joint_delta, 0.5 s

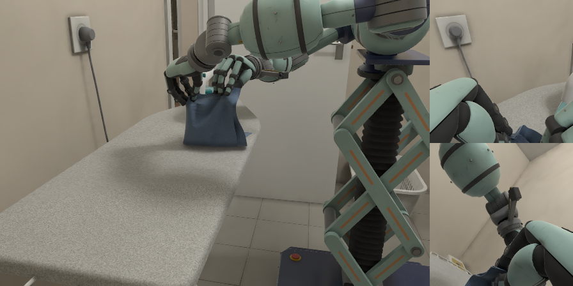R joints 62 -23 -80 63 -2 -12 57, 451 452 1024, 25 74 -62, 19 59 79, 0, tips 14 39 125, 21 50 125, 3 48 126, -13 47 122. L joints -53 99 42 86 144 -43 -30, 543 460 1012, 4 -48 -88, -96 23 -17, 0, tips 13 -36 125, 21 -47 124, 4 -50 125, -12 -47 122. Torso joints 405. Camera 265 1332 1214, 22 -91 -34, -97 -24 0

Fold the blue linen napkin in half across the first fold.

R495507492497503508498500t502516495i499491496m501495497r500501500 L507498483528465539529500t503485495i499506497m500502499r500500500
